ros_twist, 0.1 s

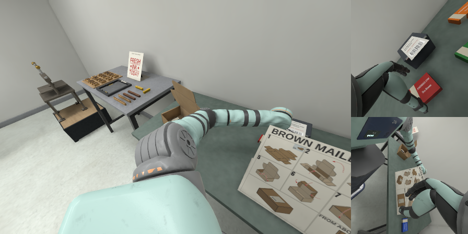R 318 -197 371, 14 -1 -99, 12 99 1, 27, tips 13 20 104, 18 59 105, 3 59 105. L 593 416 63, 0 0 -100, -83 -55 0, 81, tips 13 9 104, 18 -87 105, 3 -88 105. Base. Head 78 39. Camera 63 84 603, 10 76 -64, 97 -21 -10

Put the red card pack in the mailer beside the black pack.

right_twist: {linear: {x: 0.000, y: 0.000, z: 0.000}, angular: {x: 0.00, y: 0.00, z: 0.00}}
right_gripper: {position: 0.027}
right_thumb: {thumb_x: 0.000, thumb_y: 0.000, thumb_z: 0.000}
right_index: {index_x: 0.000, index_y: 0.000, index_z: 0.000}
right_middle: {middle_x: 0.000, middle_y: 0.000, middle_z: 0.000}
left_twist: {linear: {x: -0.005, y: 0.001, z: -0.048}, angular: {x: 0.00, y: 0.01, z: -0.04}}
left_gripper: {position: 0.076}
left_thumb: {thumb_x: 0.000, thumb_y: -0.040, thumb_z: 0.005}
left_index: {index_x: 0.000, index_y: 0.035, index_z: 0.005}
left_middle: {middle_x: 0.000, middle_y: 0.030, middle_z: 0.005}
cmd_vel: {linear: {x: 0.000, y: 0.000}, angular: {z: 0.00}}
head: {pan: 0.00, tilt: 0.00}
